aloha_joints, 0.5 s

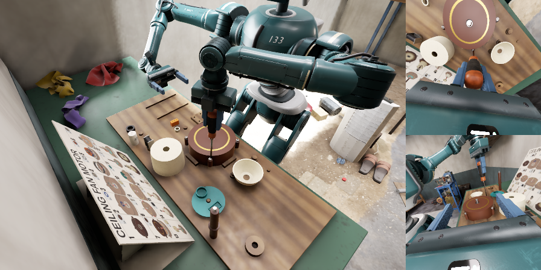R joints 110 72 -139 110 -163 -58 54, 382 -174 1010, 3 100 1, 100 -3 0, 100. L joints 113 32 -98 99 -71 91 -91, 448 111 1045, 2 0 -100, -40 92 -1, 29. Torso joints 360. Base. Camera 784 460 1485, -46 -54 -71, -75 66 -1
[1.978, 0.557, -1.718, 1.725, -1.241, 1.581, -1.582, 0.26, 1.927, 1.261, -2.427, 1.924, -2.838, -1.008, 0.939, 0.91, 0.360, 0.000, 0.000, 0.000]

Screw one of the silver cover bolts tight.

[2.071, 0.518, -1.844, 1.692, -1.161, 1.519, -0.541, 0.00, 1.927, 1.261, -2.427, 1.925, -2.838, -1.007, 0.938, 0.91, 0.360, 0.000, 0.000, 0.000]
